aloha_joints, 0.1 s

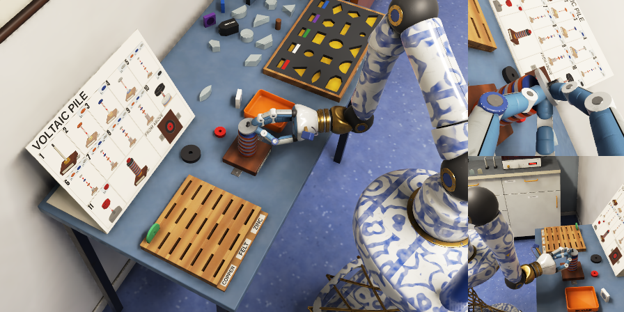R joints 25 56 11 129 -66 -80 52, 527 109 121, 67 74 -7, 67 -56 50, 2, tips 0 -9 145, 11 6 147, -6 2 146. Torso joints 570. Base. Camera -32 725 1171, 42 -40 -82, -69 -72 0
[0.442, 0.976, 0.190, 2.255, -1.147, -1.389, 0.913, 0.02, 0.000, -0.009, 0.145, 0.011, 0.006, 0.147, -0.006, 0.002, 0.146, 0.570, 0.000, 0.000, 0.000]

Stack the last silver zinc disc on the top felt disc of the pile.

[0.451, 0.972, 0.184, 2.264, -1.159, -1.395, 0.911, 0.03, 0.000, -0.010, 0.145, 0.011, 0.006, 0.146, -0.007, 0.002, 0.145, 0.570, 0.000, 0.000, 0.000]
